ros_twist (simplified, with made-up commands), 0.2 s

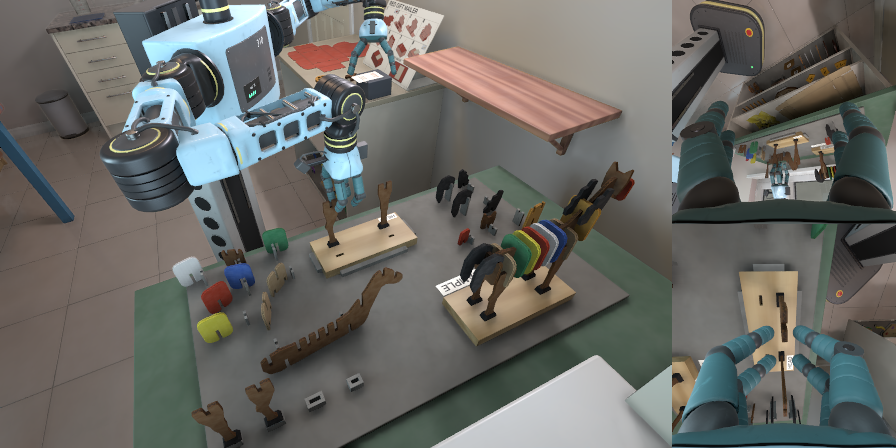R 398 -227 959, -4 5 -100, -65 76 6, 19, tips 19 -18 131, 19 17 131, -19 17 131, -19 -17 131. L 341 303 1036, 6 -42 -91, 99 14 0, 112, tips 19 66 131, 19 -66 131, -19 -66 131, -19 66 131. Base. Camera 583 -768 1419, -26 68 -68, 95 29 -7

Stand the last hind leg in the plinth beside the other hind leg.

right_twist: {linear: {x: 0.000, y: -0.013, z: 0.078}, angular: {x: 0.00, y: 0.00, z: 0.00}}
right_gripper: {position: 0.019}
right_thumb: {thumb_x: 0.000, thumb_y: 0.000, thumb_z: 0.000}
right_index: {index_x: 0.000, index_y: 0.006, index_z: 0.000}
right_middle: {middle_x: 0.000, middle_y: 0.005, middle_z: -0.001}
right_ring: {ring_x: 0.000, ring_y: -0.007, ring_z: 0.000}
left_twist: {linear: {x: 0.000, y: 0.000, z: 0.000}, angular: {x: 0.00, y: 0.00, z: 0.00}}
left_gripper: {position: 0.112}
left_thumb: {thumb_x: 0.000, thumb_y: 0.000, thumb_z: 0.000}
left_index: {index_x: 0.000, index_y: 0.000, index_z: 0.000}
left_middle: {middle_x: 0.000, middle_y: 0.000, middle_z: 0.000}
left_ring: {ring_x: 0.000, ring_y: 0.000, ring_z: 0.000}
cmd_vel: {linear: {x: 0.000, y: 0.000}, angular: {z: 0.00}}
